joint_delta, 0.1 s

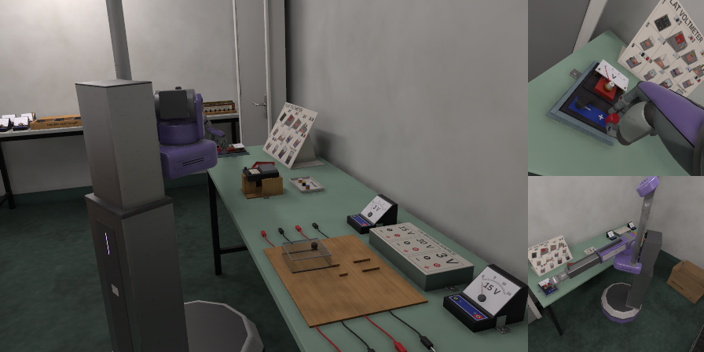R joints -50 79 273 -38 -78 93, 629 511 45, 0 0 -100, 81 -59 0, 13, tips 15 34 122, 24 62 123, 6 62 123, -8 29 65, -17 31 57. Torso joints 696. Base. Camera -777 -1274 606, 67 68 -31, 71 -71 -4

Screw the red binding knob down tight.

R499502507502478520501t500499500i500501500m500501500r500500500l500499501 B500500500
